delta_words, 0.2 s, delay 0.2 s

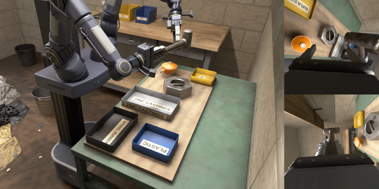R 95 348 862, 72 -5 69, 2 100 5, 25. L 191 380 1073, 7 79 -61, -9 -61 -79, 104. Base. Camera 1501, 2 55 84, 100 -4 0

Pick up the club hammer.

R left 22 up 17 near 59 tipaway 9 ccw 3 tipright 10 close 25 L right 2 down 17 away 14 tipaway 26 cw 9 tipleft 2 B500500500
